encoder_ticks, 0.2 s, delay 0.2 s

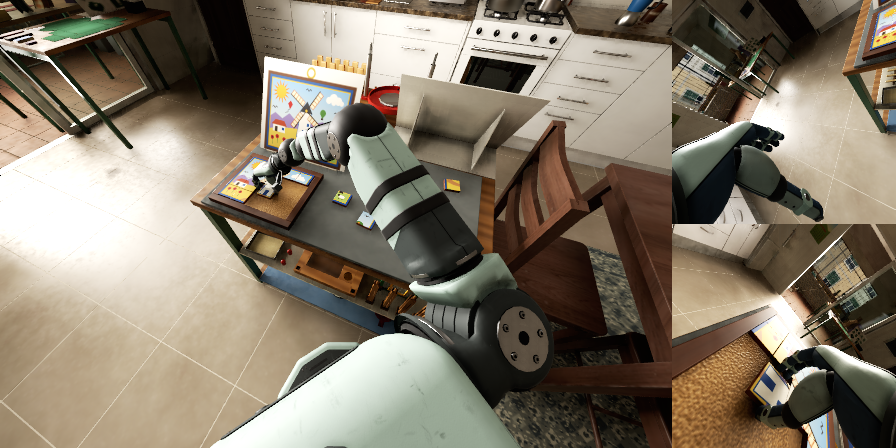R joints 114 0 1 65 -24 -11 -24, 672 -99 41, 7 7 -99, 80 59 10, 48, tips 13 8 105, 20 69 106, 5 69 105, -8 35 47. L joints 170 63 37 111 75 -8 -42, 454 380 260, 0 0 -100, -99 -15 0, 81, tips 13 10 103, 18 -89 104, 3 -89 105, -11 -90 102. Torso joints 633. Base. Head -30 55. Camera 117 -34 576, 49 -29 -82, -50 -87 0
3340,2050,2055,2790,1770,1924,1780,48,13,8,105,20,69,106,5,69,105,-8,35,47,3986,2765,2469,3316,2903,1954,1568,81,13,10,103,18,-89,104,3,-89,105,-11,-90,102,633,0,0,2048,1706,2674

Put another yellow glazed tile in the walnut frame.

3317,2054,2072,2765,1762,1975,1774,57,13,4,105,20,73,106,5,73,105,-8,35,47,3987,2766,2468,3316,2903,1954,1567,81,13,10,103,18,-89,104,3,-89,105,-11,-90,102,633,0,0,2048,1705,2674
